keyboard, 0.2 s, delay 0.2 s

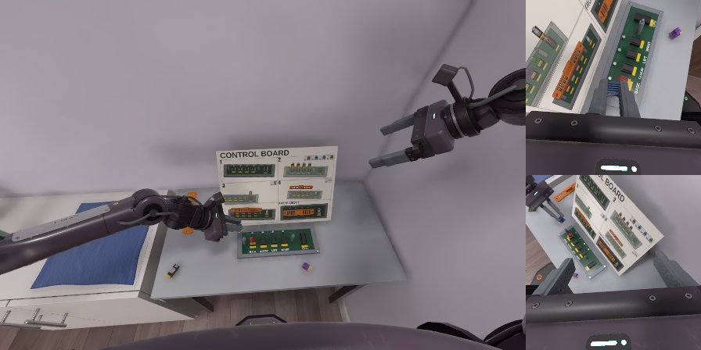R 273 316 352, -54 76 35, 50 -4 86, 110. L -83 621 303, 64 74 20, 29 0 -96, 15. Base. Camera 746, 0 77 64, 100 0 0

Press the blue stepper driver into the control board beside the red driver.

L> d25 f12 s3 e4 x15
